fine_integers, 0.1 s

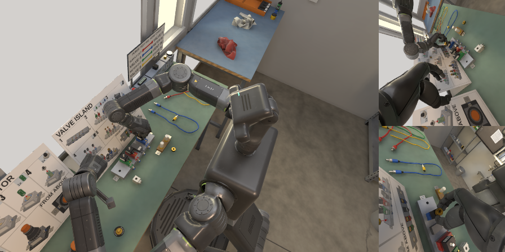R 439 -67 101, 1 0 -100, -78 -63 0, 19, tips 15 29 124, 24 63 126, 7 63 126, -10 41 66, -22 39 59. L 449 239 219, 46 1 -89, -2 100 0, 50, tips 15 -15 124, 24 -79 126, 6 -79 125, -10 -40 66, -22 -39 59. Base. Camera 92 487 1065, 14 -59 -79, -89 -43 17
43935,-6653,10055,28344,-13520,99,1881,1507,2934,12438,2385,6293,12569,680,6336,12568,-968,4054,6591,-2171,3926,5944,44859,23928,21865,-304,26623,92,4958,1529,-1468,12385,2421,-7922,12550,583,-7928,12498,-987,-4042,6612,-2152,-3923,5925,0,0,0

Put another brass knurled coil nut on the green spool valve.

43930,-6745,10061,27073,-15955,103,1238,1506,3182,12383,2324,5989,12547,630,6004,12513,-974,4038,6533,-2135,3941,5890,44855,23940,21844,-303,26627,102,4948,1534,-1474,12387,2418,-7927,12548,580,-7933,12494,-989,-4044,6594,-2129,-3919,5894,-5,9,0
